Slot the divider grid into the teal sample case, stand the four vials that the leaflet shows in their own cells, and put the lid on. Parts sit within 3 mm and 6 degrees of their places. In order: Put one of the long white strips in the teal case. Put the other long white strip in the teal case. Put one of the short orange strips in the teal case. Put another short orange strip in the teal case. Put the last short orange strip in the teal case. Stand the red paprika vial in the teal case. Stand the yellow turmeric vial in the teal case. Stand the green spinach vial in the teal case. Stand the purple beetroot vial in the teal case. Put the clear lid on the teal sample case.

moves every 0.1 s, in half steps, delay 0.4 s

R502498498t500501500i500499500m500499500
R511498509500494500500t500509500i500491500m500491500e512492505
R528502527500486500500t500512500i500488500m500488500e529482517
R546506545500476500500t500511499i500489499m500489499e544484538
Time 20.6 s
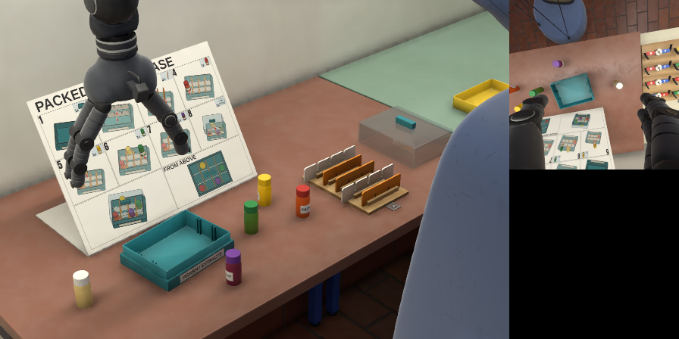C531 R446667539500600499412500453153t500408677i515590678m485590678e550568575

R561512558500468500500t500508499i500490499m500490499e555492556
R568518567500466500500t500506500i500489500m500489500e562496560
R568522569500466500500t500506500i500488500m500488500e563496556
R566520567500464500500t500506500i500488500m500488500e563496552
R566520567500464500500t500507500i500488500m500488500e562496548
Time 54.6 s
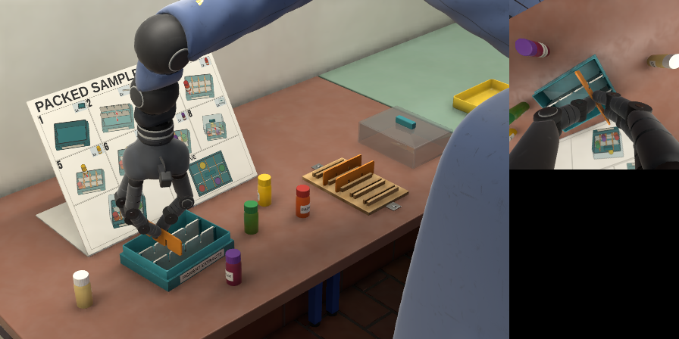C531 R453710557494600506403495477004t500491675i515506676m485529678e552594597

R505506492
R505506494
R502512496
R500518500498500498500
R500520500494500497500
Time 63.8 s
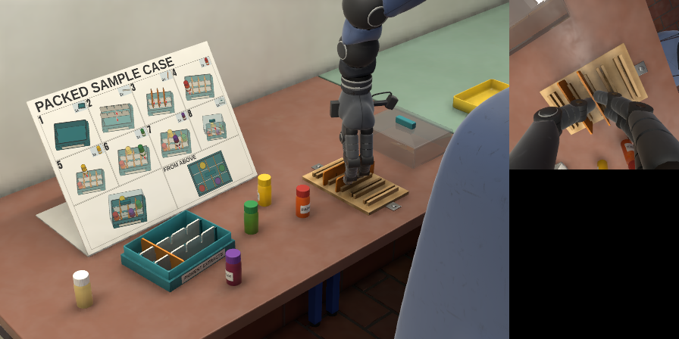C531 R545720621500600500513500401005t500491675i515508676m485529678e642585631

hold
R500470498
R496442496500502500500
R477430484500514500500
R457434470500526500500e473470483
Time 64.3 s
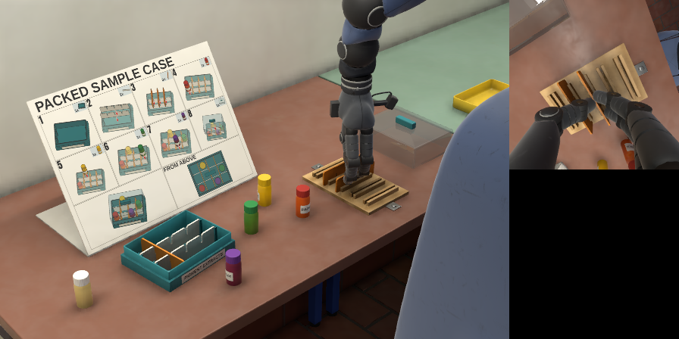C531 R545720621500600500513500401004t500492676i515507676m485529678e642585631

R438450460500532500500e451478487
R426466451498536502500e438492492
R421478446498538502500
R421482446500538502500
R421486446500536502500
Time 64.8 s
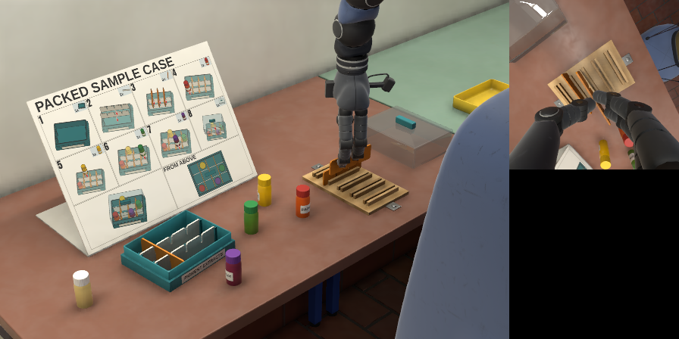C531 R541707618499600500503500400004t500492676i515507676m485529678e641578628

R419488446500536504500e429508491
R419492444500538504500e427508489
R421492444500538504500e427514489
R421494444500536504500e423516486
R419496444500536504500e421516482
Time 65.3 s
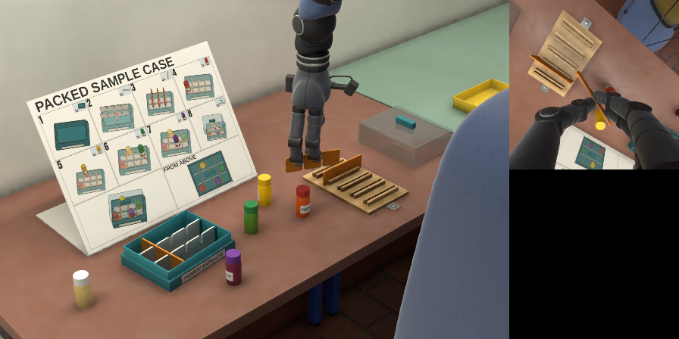C531 R520701604498600500468499405004t500492676i515507676m485529678e622577625

R419498444500538504500e420518480
R419500444500538504500e420520476
R419502444502536504500
R421504446502536502500
R421508446502536502500
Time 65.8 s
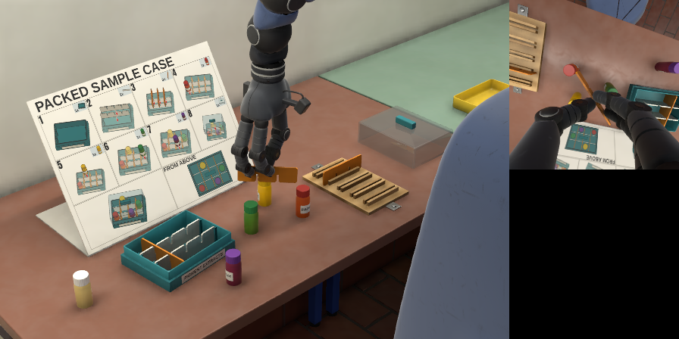C531 R498700590496600500437498422004t500492676i515507676m485529678e600579620

R419512444502536504500e417526464
R423518446502536504500e419526460
R429524449502536504500e423532462
R447528463502530502500
R468528477502520502500
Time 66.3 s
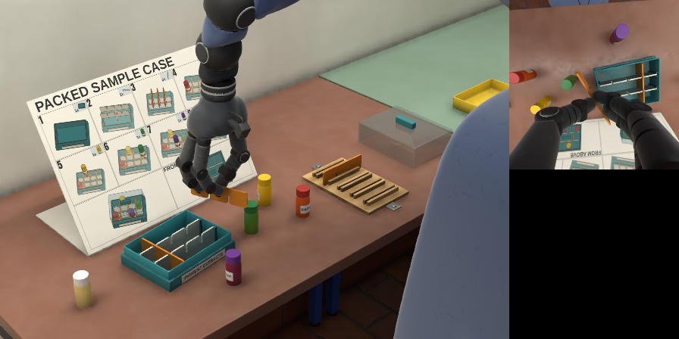C531 R476701575495600503414497449004t500492676i515507676m485529678e578584612

R487518489502510502500
hold
R502496498500500502500
hold
hold
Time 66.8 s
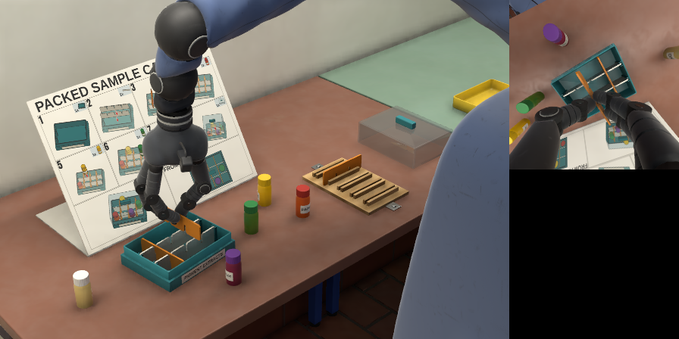C531 R460708564495600506403496476004t500492676i515507676m485529678e560592603

hold
R500498500
hold
hold
hold
R503500494
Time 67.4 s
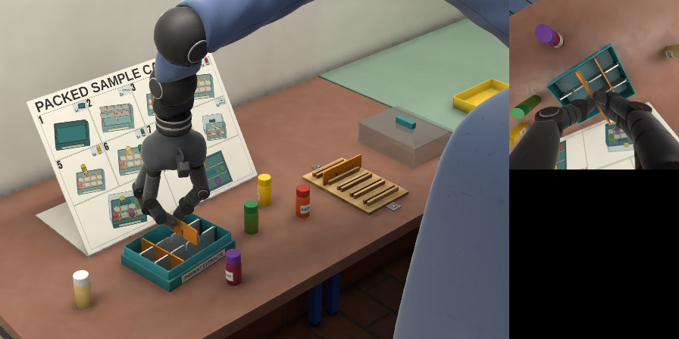C531 R460709564494600506403495477004t500492676i515507676m485529678e559592603

R505502492500498500500
R505504494
R502506496
R500510496
R500512496
R502510496
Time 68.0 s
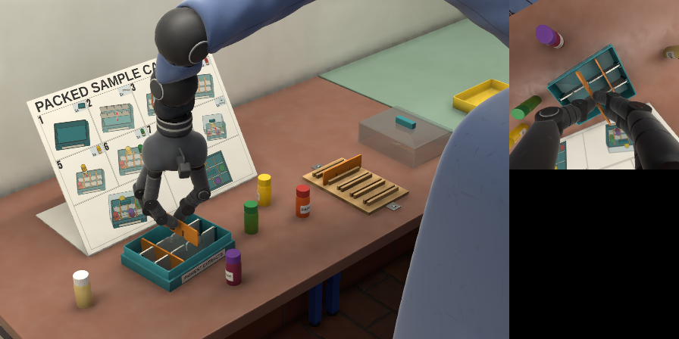C531 R460710563494600506403495477004t500492676i515507676m485529678e559593603

R505506494
R505508494
R502512496498500500500
R500518500496500500500
R500520502494500499500
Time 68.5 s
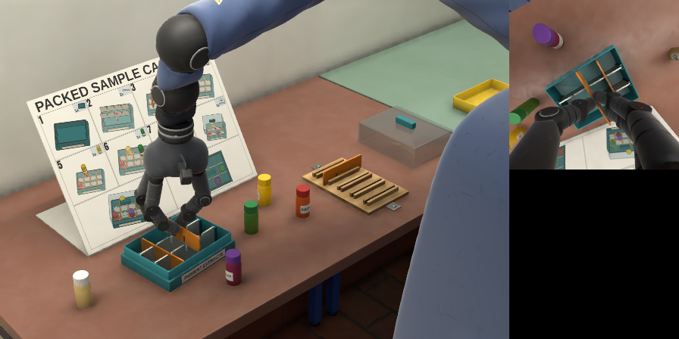C531 R460713563494600506403495476004t500492676i515507676m485529678e559594604

R500520502492500497500
R500520502492500497500
R500520500e498516504
R500514498498500498500
R498506496
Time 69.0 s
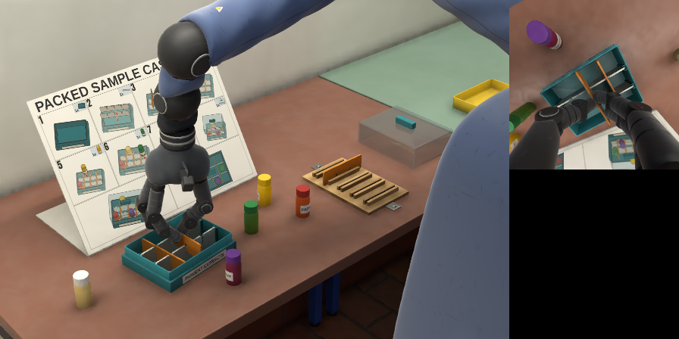C531 R461717563494600503403495476004t500492676i515507676m485529678e559598606

hold
hold
hold
Rt500493500i500510502m500503500
Rt500490500i500511502m500505500
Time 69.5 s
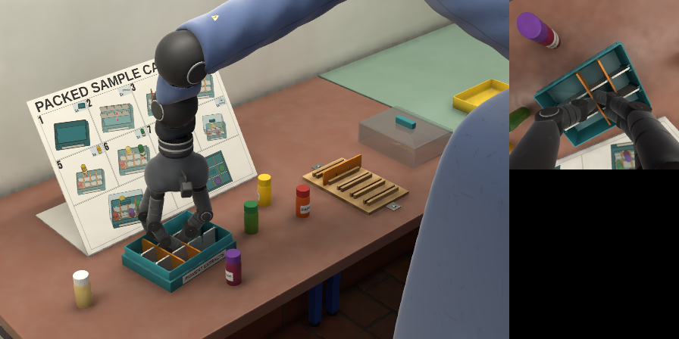C531 R461721563496600499403496477004t500492676i515506676m485529678e558602606

Rt500490500i500511503m500506500
Rt500496500i500505501m500502500
Rt500501501i500499500m500499500
Rt500505502i500496500
Rt500505502m500498500
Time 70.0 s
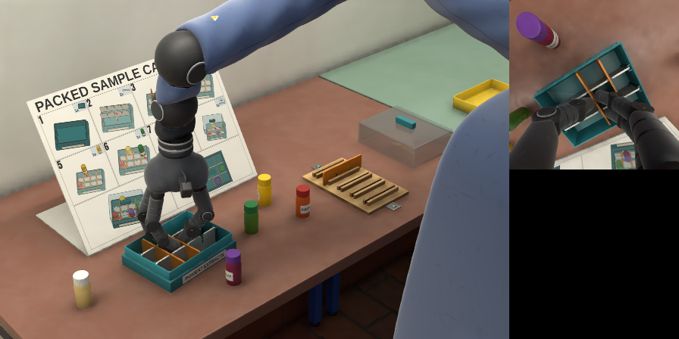C531 R461722563496600499403496477013t500487675i515512677m485531678e558602606

Rt500502501i500499500m500499500
Rt500499500
Rt500498499
Rt500498499
hold
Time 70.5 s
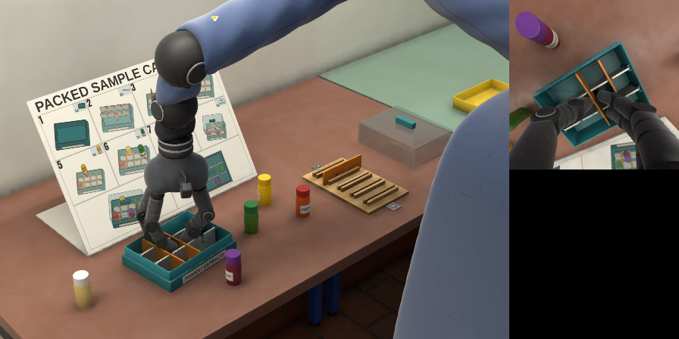C531 R461722563496600499403496477015t500486677i515514678m485533678e558602606

R502494500t500499500
R502472500500498500500
R508450503500492500500
R528444521500480500500
R550452539500470498500
R565462553500466498500e566458528
R569472555500464498500e570462529
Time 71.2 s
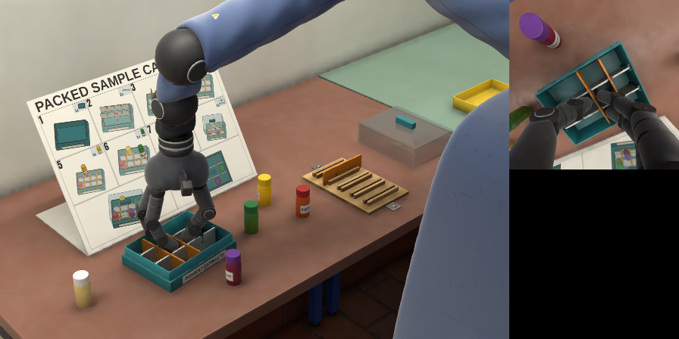C531 R461720563496600499403496476016t500484677i515514678m485532678e559601606

R571478555500464498500e571470531
R571482555500464498500e572476529
R571484557500464498500e572476527
R571486555500464498500
R571490555502464498500
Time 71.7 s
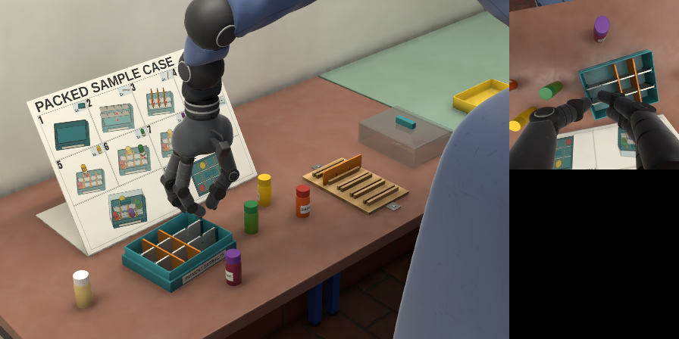C531 R472709573497600498411496454017t500484677i515514678m485532678e574589612

R571492555502464498500
R569492555502464498500e567482515
R571494555500464496500e567478511
R571494555500464498500
R571498555502464498500
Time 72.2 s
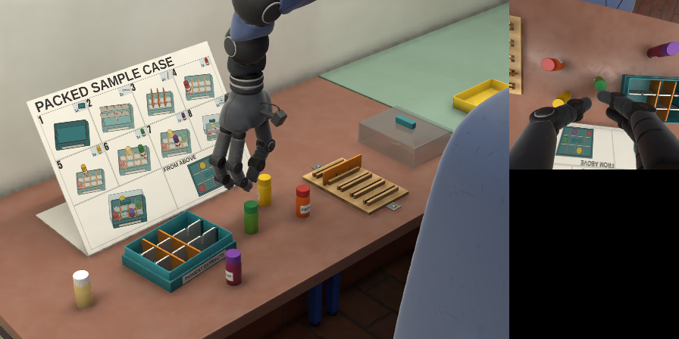C531 R494705590498600498435497424017t500484677i515514678m485532678e595583620

R571500557502466498500
R569500555502466498500e565490508
R571506555502464498500e566490506
R571508553502464498500e564496506
R569514553502464498500e562504508
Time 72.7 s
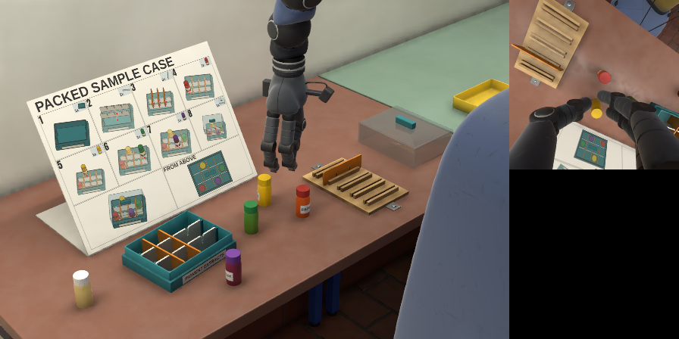C531 R512704605499600498461498408017t500484677i515514678m485532678e615578624

R564520548502466500500e555508509
R547526537500474500500
R528526521502482498500
R509518507502490498500
hold
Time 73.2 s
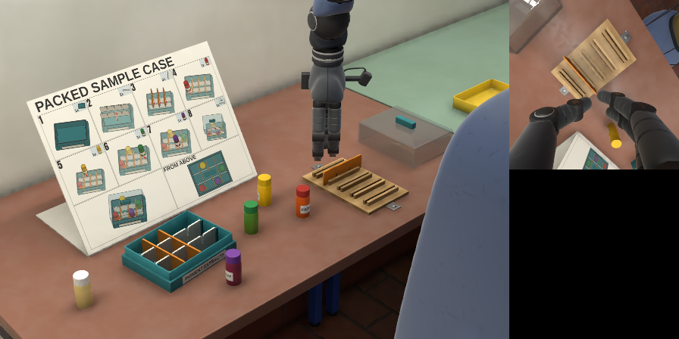C531 R531706621500600500494499400017t500484677i515514678m485532678e634576626

hold
hold
hold
R498516498
R496534500500498500500
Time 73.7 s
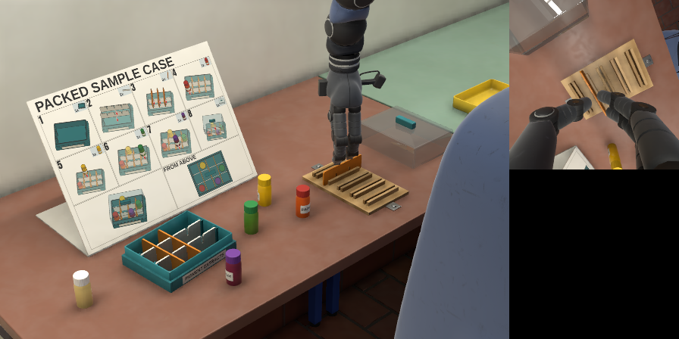C531 R540712628500600500513500401017t500484677i515514678m485532678e639578628

R496538500
R498530498
R500516496
hold
R498496496
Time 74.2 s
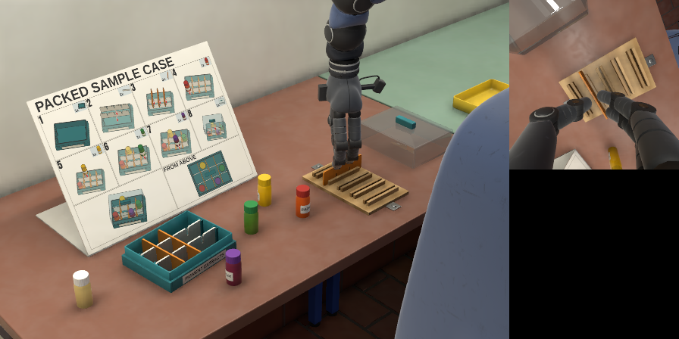C531 R540716628500600500513500401017t500484677i515514678m485532678e638581629

hold
hold
hold
Rt500508498i500492497m500496500
hold
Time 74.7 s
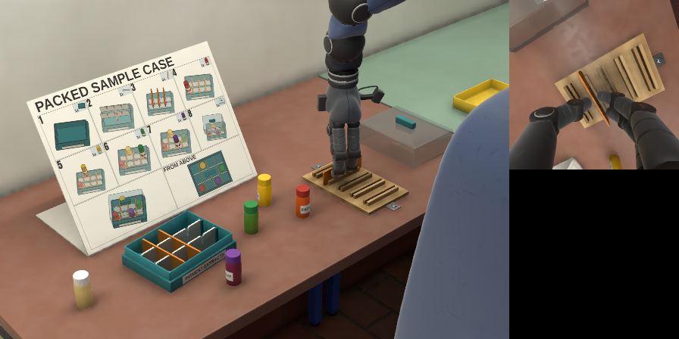C531 R540720628500600500514500401017t500484677i515514678m485532678e637584630

hold
Rt500503499i500497499
Rt500504499i500495498
Rt500505498i500493497
Rt500505498i500491496
Rt500505498i500490495
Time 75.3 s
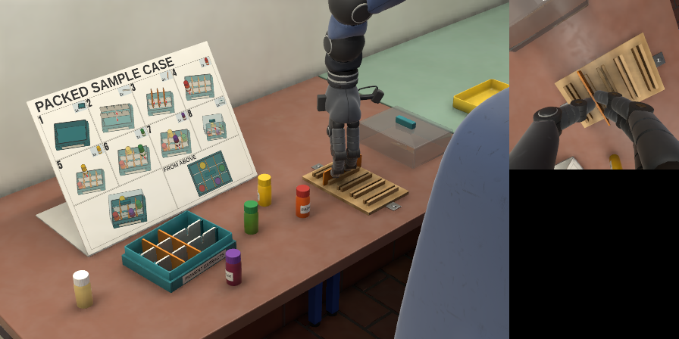C531 R540720628500600500514500401006t500491675i515509676m485529678e637584630

Ri500489494m500499499
Ri500488494
hold
hold
R500472498500504500500e505486492
R496448496500508500500e509472487
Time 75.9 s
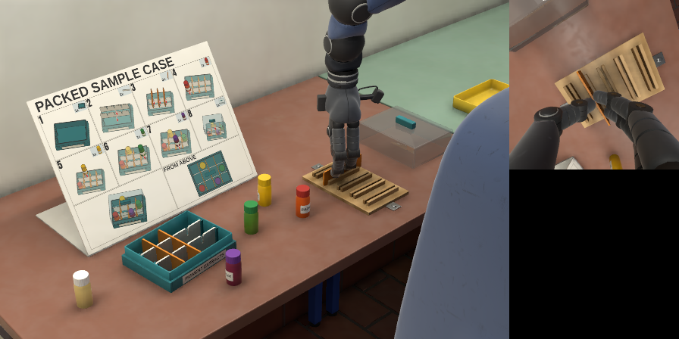C531 R540720628500600500514500401004t500492675i515507675m485529678e637584630

R480434482500518500500e499472486
R461436468500530502500e483480488
R446448459500534502500e467486491
R438462452498536502500e454494494
R435472447498536502500e448502495
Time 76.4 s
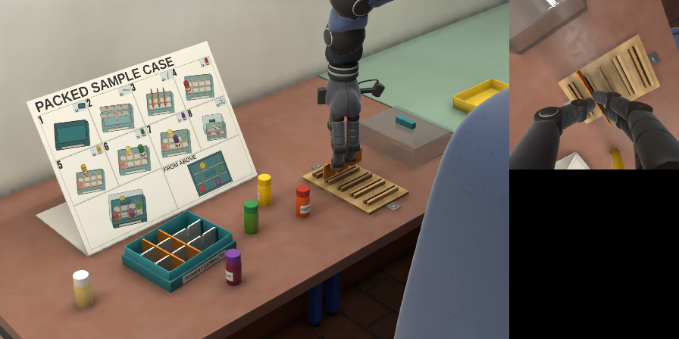C531 R539715628500600500511500401004t500491675i515506675m485529678e638580628

R433476445498536502500e444504495
R433482443500536502500e442506494
R433486443500536502500e440508494
R431488445500536504500e438512492
R431490445500536504500e438512492
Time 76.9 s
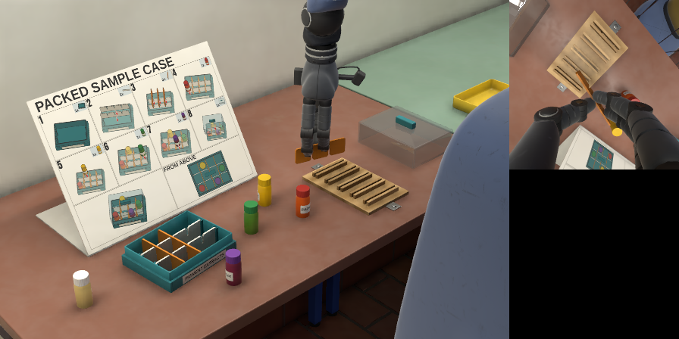C531 R525703617498600500479499402004t500491675i515506675m485529678e629576625

R431494443500536502500e435514490
R429496443500534504500e433516487
R431500443500534504500e433518487
R433500445500536504500e431520485
R431504445502536502500e428520481
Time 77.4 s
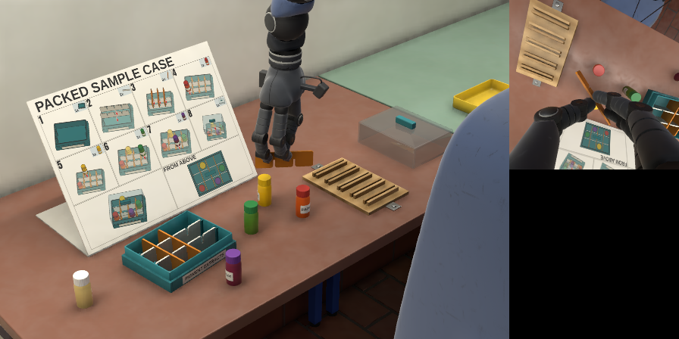C531 R507699602496600500447498415004t500491675i515506675m485529678e611577622

R431506443502536502500e426522477
R429508443502536504500e426524477
R431514443502536504500e426526475
R435520445502534502500e426530473
R441526450502532502500e430534473
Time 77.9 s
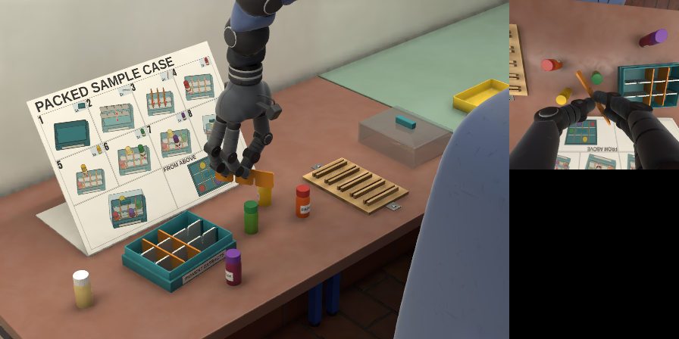C531 R488700588495600502422497437004t500491675i515506675m485529678e592580617

R457530464502528502500e449532483
R476530478500520502500e469528493
R489516491500510502500e488518501
hold
hold
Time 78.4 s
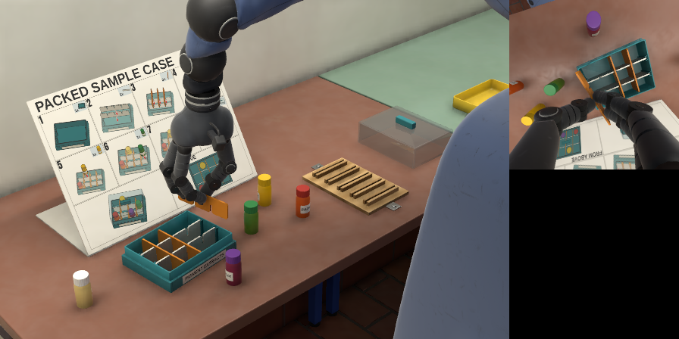C531 R470705573494600505406496467004t500491675i515506675m485529678e571587609

hold
R502500496
R505502494500502500500
R505504494
R502506496
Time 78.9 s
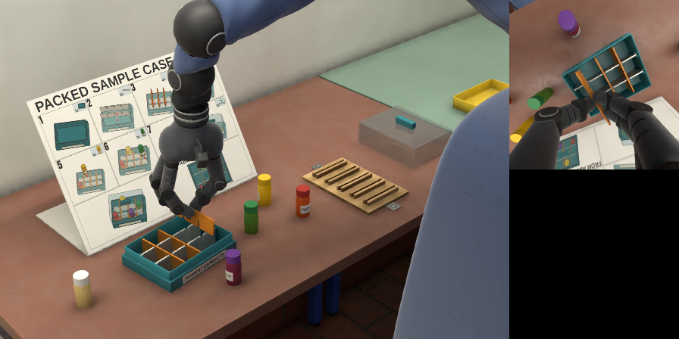C531 R467709571494600506403495476004t500491675i515506675m485529678e567590608

R500510498
R500512498
R502508496
R505504492
R505508494
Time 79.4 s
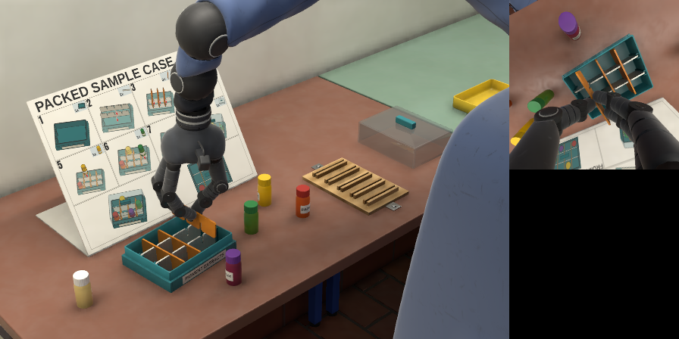C531 R467710570494600506403495477004t500491675i515506675m485529678e567591608

R500512496
R498518498500500496500
R498520498499500494500
R496522500497500494500
R498520500497500494500
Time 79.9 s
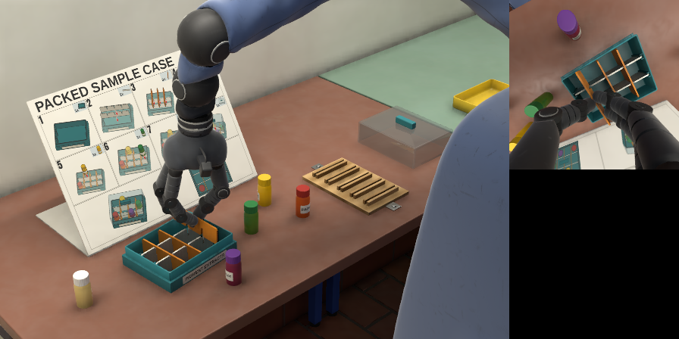C531 R468713570494600506403495477004t500491675i515506675m485529678e567593609

R498518500
R498514498498500498500
R500508498
hold
hold
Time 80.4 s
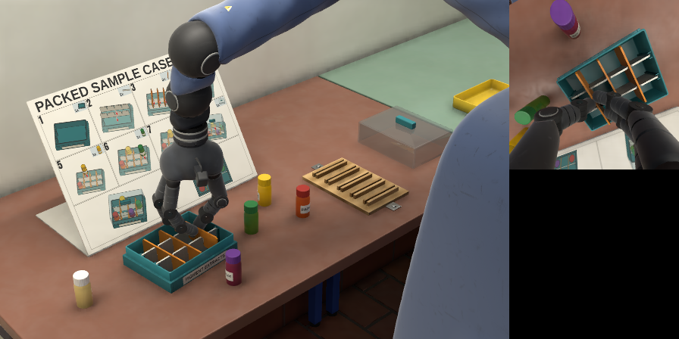C531 R468719570498600504403499477004t500491675i515506675m485529678e563597608

hold
Rt500490501i500510502m500507500
Rt500488501i500511502m500510499
Rt500488501i500511503m500509500
Rt500496501i500505502m500501500
